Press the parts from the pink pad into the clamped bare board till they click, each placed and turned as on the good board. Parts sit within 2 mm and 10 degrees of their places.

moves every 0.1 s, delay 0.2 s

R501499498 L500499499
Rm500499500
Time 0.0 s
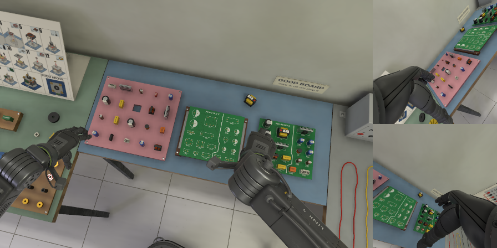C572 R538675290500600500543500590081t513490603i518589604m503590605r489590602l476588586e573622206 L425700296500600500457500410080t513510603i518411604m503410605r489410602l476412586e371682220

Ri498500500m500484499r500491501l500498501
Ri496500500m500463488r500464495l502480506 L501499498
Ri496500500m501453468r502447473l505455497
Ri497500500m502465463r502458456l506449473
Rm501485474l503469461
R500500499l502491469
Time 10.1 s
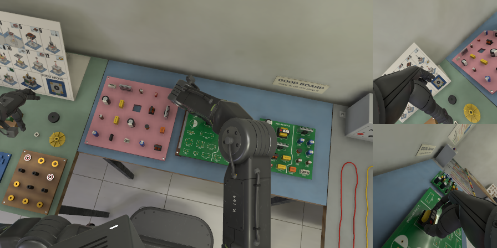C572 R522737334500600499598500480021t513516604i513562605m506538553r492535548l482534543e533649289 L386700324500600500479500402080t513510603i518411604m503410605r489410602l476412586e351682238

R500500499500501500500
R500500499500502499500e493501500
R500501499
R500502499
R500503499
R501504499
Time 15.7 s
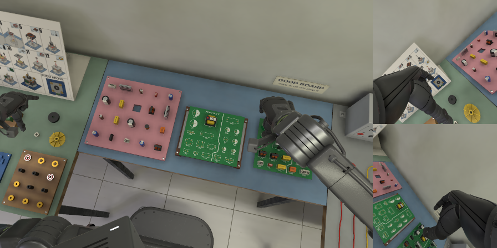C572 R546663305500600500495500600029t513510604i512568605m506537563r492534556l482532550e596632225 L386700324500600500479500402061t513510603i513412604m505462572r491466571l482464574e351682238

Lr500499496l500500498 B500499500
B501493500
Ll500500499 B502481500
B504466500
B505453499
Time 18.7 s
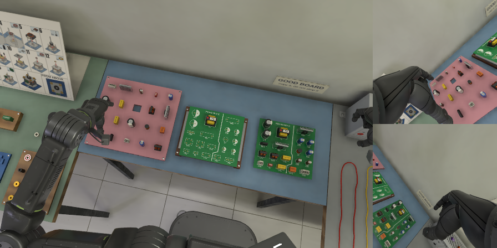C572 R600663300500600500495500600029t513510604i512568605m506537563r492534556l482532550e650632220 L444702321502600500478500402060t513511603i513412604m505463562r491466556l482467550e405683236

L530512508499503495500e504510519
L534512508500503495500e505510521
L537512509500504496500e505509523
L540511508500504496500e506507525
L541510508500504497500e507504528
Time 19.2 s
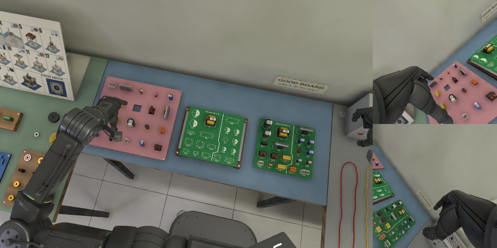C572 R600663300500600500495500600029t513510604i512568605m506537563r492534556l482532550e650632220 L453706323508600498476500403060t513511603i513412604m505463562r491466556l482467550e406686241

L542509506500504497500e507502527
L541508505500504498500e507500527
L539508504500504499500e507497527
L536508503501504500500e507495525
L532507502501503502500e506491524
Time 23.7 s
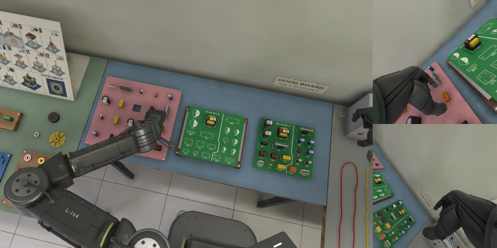C572 R601663300500600500495500600029t513510604i512568605m506537563r492534556l482532550e650632219 L479739326500600500478500402022t513486605i513439606m505463562r491466556l482467550e412675265

Lt500497500i499500500m500501500r501500500l501500500
Lt500491499i500505499m500501500r500500499
Lt499502501i499492502m500500501r500500501l500500501
hold
L500500499
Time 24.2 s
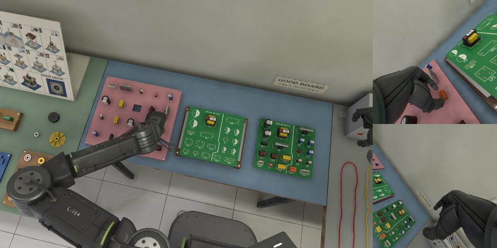C572 R601663300500600500495500600029t513510604i512568605m506537563r492534556l482532550e650632219 L479741326500600500478500402009t513477604i513447604m505464562r492466555l483467550e412676265

L501504499500499500500t500502500
L501508498500498500500
L501511499
L500510499t500496500i500504500
L500508499t500494500i500506500
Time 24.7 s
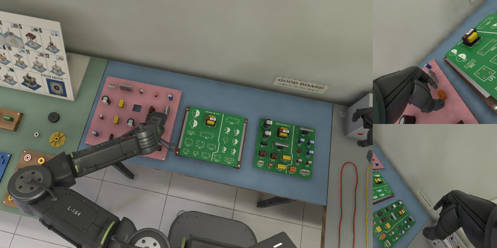C572 R601663300500600500495500600029t513510604i512568605m506537563r492534556l482532550e650632219 L480742326500600500479500402016t513481605i513441606m505464562r492466556l482467550e412676266

Lt500494500i500506500
Lt500495500i500507500
L500501499t500499499i500503499
Lt501494498i501508497m500500499r500500499
L500500499t501488496i502512495m500500497r500500497l501500498
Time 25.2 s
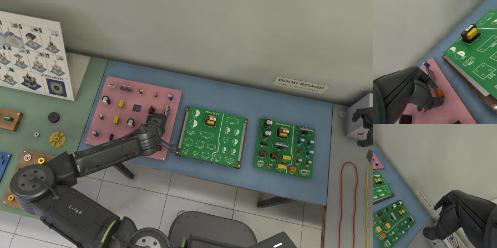C572 R601663300500600500495500600029t513510604i512568605m506537563r492534556l482532550e650632219 L480745326500600500480500402008t513476605i513446606m505464562r492466556l482467550e413677266

L500494499t501485496i502515495
L500488499m500500497
L500478499m500500497r500500498l501500498
L501471498r500500498
L503468497501503500500m500500497r500500498l500500498
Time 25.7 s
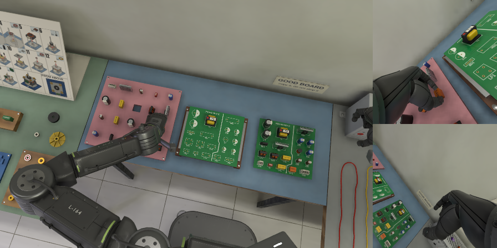C572 R601663300500600500495500600029t513510604i512568605m506537563r492534556l482532550e650632219 L480743326500600500480500402007t513475604i513448605m505463559r492466553l483467548e412677266

L509471495500508500500
L519478490500518500500m500500498r500500498l500500498
L531487484500529500500m500500498r500500498e502495506
L542494478500541500500e506496512
L550497474500548500500
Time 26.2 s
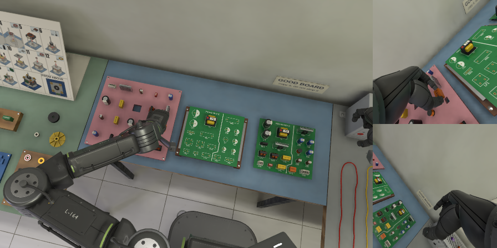C572 R601663300500600500495500600029t513510604i512568605m506537563r492534556l482532550e650632219 L483733324500600500470500405007t513475604i513448605m506463555r492466550l482467545e411674264

L555499471500553500500m500499499r500499498l500499499
L557499470500555500500
L558499470500556499500
L558500470500556499500
L557504470500555499500e537499546
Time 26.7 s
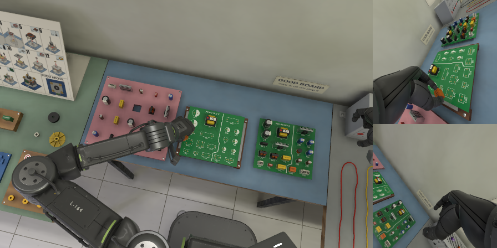C572 R601663300500600500495500600029t513510604i512568605m506537563r492534556l482532550e650632219 L504732314499600500415499447007t512475604i513448605m506462553r492466548l482466544e417674274

L555508471500553499500m500500499r499499499l500499499e543503547
L548514474499545499500e542505542
L538518479499536499500
L525519486499524499500
L513517492
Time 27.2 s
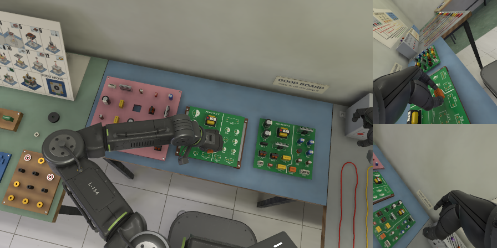C572 R601663300500600500495500600029t513510604i512568605m506537563r492534556l482532550e650632219 L522735305499600500400499504007t512475604i513448605m506462552r491465547l482465543e428674287

L506511496500506499500
hold
hold
hold
hold
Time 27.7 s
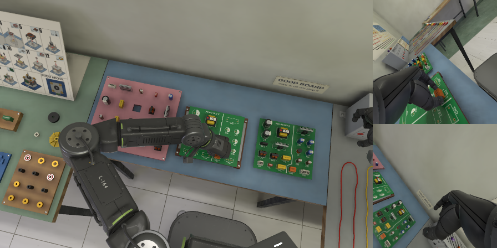C572 R601663300500600500495500600029t513510604i512568605m506537563r492534556l482532550e650632219 L527740302500600500402500521007t512475604i513448605m506462552r491465547l482465543e435677293

L500500498502499499500
L500501497503498498500
L500502497503498498500
L500503498
L500503498
L500504499
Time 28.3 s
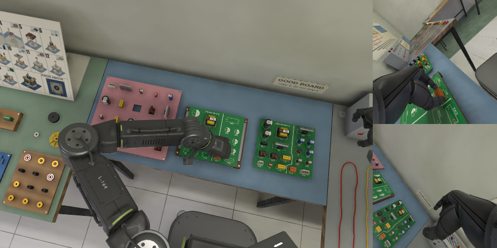C572 R601663300500600500495500600029t513510604i512568605m506537563r492534556l482532550e650632219 L527740302501600502402501519007t512475604i513448605m506462552r491465547l482465543e434678292

hold
hold
hold
L500503499t502477491i504522491m500500501r500499501
L500506499t504468484i506531483
L500508499t504467484r500499500
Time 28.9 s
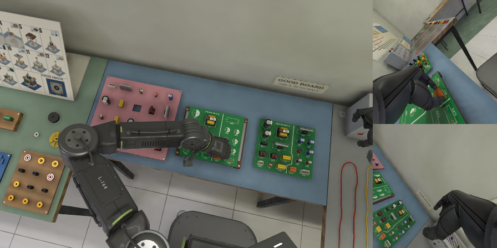C572 R601663300500600500495500600029t513510604i512568605m506537563r492534556l482532550e650632219 L527741302502600503402501519007t512475604i513448605m506462552r491465547l482465543e434678292

L500510499t504467483i506532482
L500510499t505467484
hold
hold
hold
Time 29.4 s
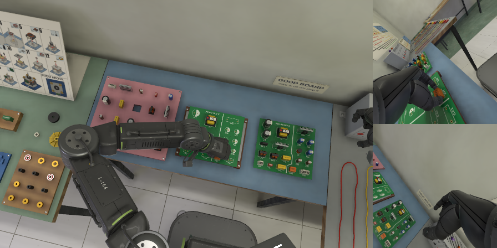C572 R600663300500600500495500600029t513510604i512568605m506537563r492534556l482532550e650632220 L527742302502600503402501519006t512474604i513449605m506462553r491464547l482465543e434679292

L500503499t502482494i503518493
L500498499t500499500i500500501
L500494499t500501500i500499500
L499488499t500501500i500499500
L495481500500500500500t500501499i500499499
L488476501499500501500t500502499i500498499
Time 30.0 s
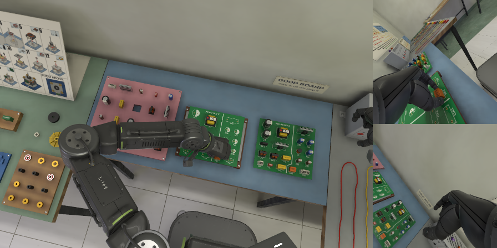C572 R601663300500600500495500600029t513510604i512568605m506537563r492534556l482532550e650632220 L527742302502600503402501519010t512477604i513447606m506462553r491464547l482465543e434679292

L471480504498500502500t500504500i499496500m500501503r500502502l500500502
L453485508497500502500t500498501i499501501m500501509r500502508l501502507
L434492512t501497500i500503499e459492459
L421496514t502485496i502515495m500500503r500500504l500501503e456493450
L413498515499501500500t500497500i500501500m499500502r500500502l500500502
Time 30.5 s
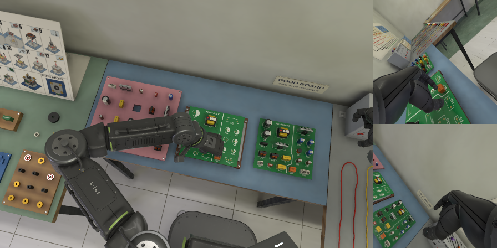C572 R601663300500600500495500600029t513510604i512568605m506537563r492534556l482532550e650632219 L518735303500600501402500518011t512478604i513445606m506464559r491466552l482467547e429676288

L410499516t501492498i501508498m499500500r500501500l500499500
L409500516t502484494i503516493m500500498r500500498l500499498
L409500516500501501500t500502501i500499501m500500501r500500501l500500501
L409500516t499508503i498490504r500500501l500500501
L409500516500501501500i498490503l500501502
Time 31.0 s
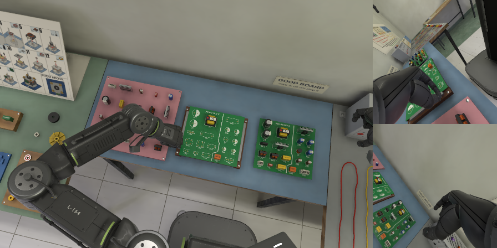C572 R601663300500600500495500600029t513510604i512568605m506537563r492534556l482532550e650632219 L483734310501600500402501519000t514466602i514457602m505464560r491466554l482467548e411673265

L408501516500501501500
L410504515
L417510514500501501500
L429514512
L448515508500501501500
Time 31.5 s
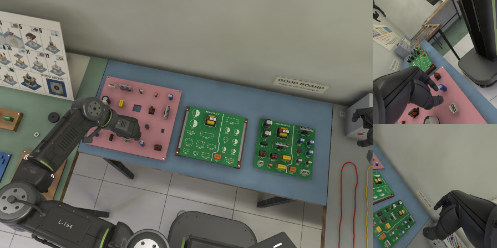C572 R600663300500600500495500600029t513510604i512568605m506537563r492534556l482532550e650632219 L452735316501600500402501520006t513474605i513448605m505463563r492466555l482468550e408672256

L467514505
L483510502
hold
hold
L499500499
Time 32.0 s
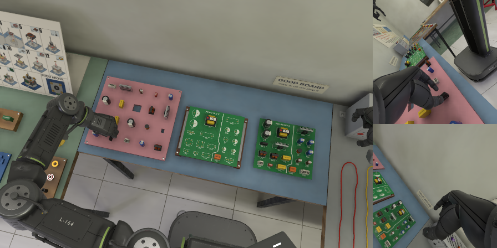C572 R600663300500600500495500600029t513510604i512568605m506537563r492534556l482532550e650632219 L435740319501600500402501521006t513474605i513448605m505463563r492466555l482468550e408673257

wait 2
L500504499500499500500
L501508500500498500500
L501511500
L501511499t500497500i500502500l501500500
Lt500494500i501505500
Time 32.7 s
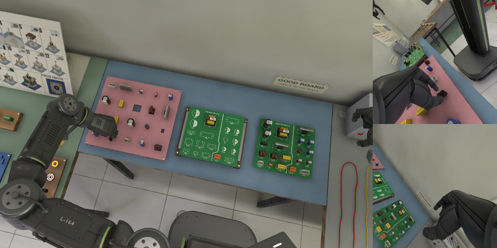C572 R600663300500600500495500600029t513510604i512568605m506537563r492534556l482532550e650632219 L435742319500600500402500520006t513474605i513448605m505463563r492466555l482468550e409673258

hold
Lt500495500i501505500
Lt499495500i500505500
Lt500498499i500503499
Lt501494497i501507497m500500498r500500499l500500498
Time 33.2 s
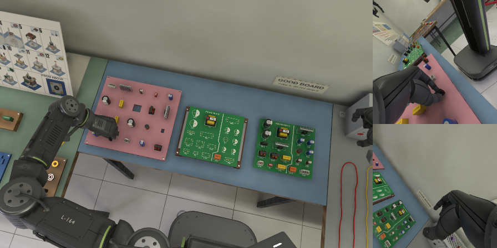C572 R600663300500600500495500600029t513510604i512568605m506537563r492534556l482532550e650632219 L435744319500600500402500519000t513469605i514452606m505464563r492466555l482467550e409674258

L500500500t502490496i502510496m500500497r500500497
L501499500t501490496i501509496l501500498
L502493499500498500500m500500497r500500498l501500498
L507486499500496500500i502509497r500500498l501500498
L520476500500487500500t501491497m500500497r500500498l500500498
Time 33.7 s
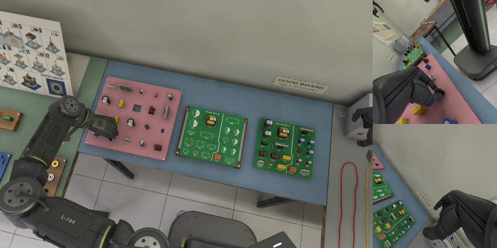C572 R600663300500600500495500600029t513510604i512568605m506537563r492534556l482532550e650632219 L435744319500600500402500519000t513468604i514453605m505463560r492466553l483467548e409674258

L536469502500477500500r500500498l500500498
L556464503500464500500
L570466504500455501500m500500498r500500498l500499498
L580473504501449500500
L584482504501446499500
